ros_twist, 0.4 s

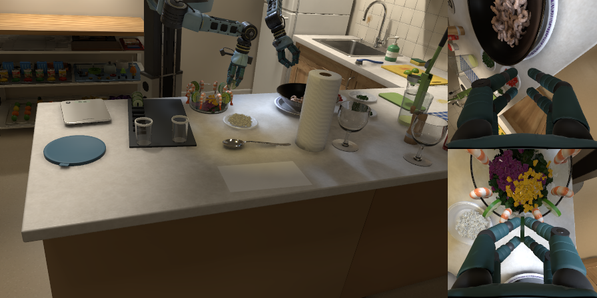R 471 -59 1033, -11 -14 -98, -78 63 0, 3, tips 18 -9 131, 19 10 131, -19 8 131, -19 -10 131. L 511 309 1074, 57 12 -81, -80 -13 -58, 15, tips 19 16 131, 19 -15 131, -19 -16 131, -19 15 131. Base. Camera 1552 -1268 1570, -59 65 -47, 71 70 9

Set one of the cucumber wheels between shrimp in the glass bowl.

right_twist: {linear: {x: -0.004, y: -0.008, z: -0.038}, angular: {x: 0.00, y: 0.00, z: 0.00}}
right_gripper: {position: 0.000}
right_thumb: {thumb_x: 0.000, thumb_y: 0.000, thumb_z: 0.000}
right_index: {index_x: 0.000, index_y: 0.000, index_z: 0.000}
right_middle: {middle_x: 0.000, middle_y: 0.000, middle_z: 0.000}
right_ring: {ring_x: 0.000, ring_y: 0.000, ring_z: 0.000}
left_twist: {linear: {x: 0.000, y: 0.000, z: 0.000}, angular: {x: 0.00, y: 0.00, z: 0.00}}
left_gripper: {position: 0.015}
left_thumb: {thumb_x: 0.000, thumb_y: 0.000, thumb_z: 0.000}
left_index: {index_x: 0.000, index_y: 0.000, index_z: 0.000}
left_middle: {middle_x: 0.000, middle_y: 0.000, middle_z: 0.000}
left_ring: {ring_x: 0.000, ring_y: 0.000, ring_z: 0.000}
cmd_vel: {linear: {x: 0.000, y: 0.000}, angular: {z: 0.000}}
